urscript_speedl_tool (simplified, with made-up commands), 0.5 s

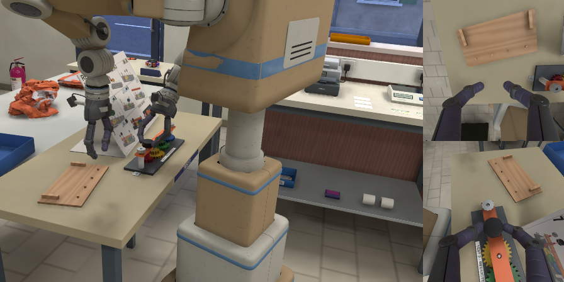R -165 515 1181, -35 76 -54, -85 -2 52, 32, tips 0 -25 145, 0 24 146. L -267 464 981, 0 100 0, 27 0 96, 35, tips 0 26 146, 0 -25 147. Base. Camera 594, 3 39 92, 100 -7 0

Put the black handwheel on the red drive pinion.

right: speedl(in_tool([0.000, 0.000, 0.000, 0.00, 0.00, 0.00]), a=5)
right: rq_move(171)
right: set_thumb([0.000, -0.031, 0.006])
right: set_index([0.000, 0.039, 0.008])
left: speedl(in_tool([0.000, 0.000, 0.000, 0.00, 0.00, 0.00]), a=5)
left: rq_move(185)
left: set_thumb([0.000, 0.000, 0.000])
left: set_index([0.000, 0.000, 0.000])
set_base([0.000, 0.000, 0.000])
